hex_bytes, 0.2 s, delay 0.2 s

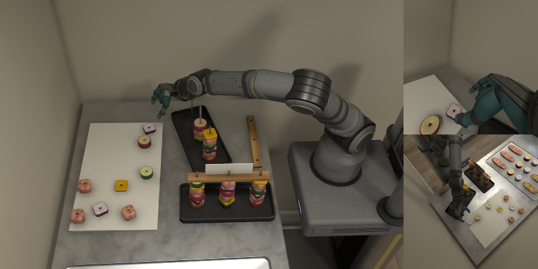R -127 947 947, -46 87 -18, -35 1 94, 34, tips 12 7 104, 13 71 105, 5 37 62. Base. Camera 1055, 1 75 66, 100 -1 0

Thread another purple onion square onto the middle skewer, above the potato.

7E6801814800800800923800800800800800800800800800800800800
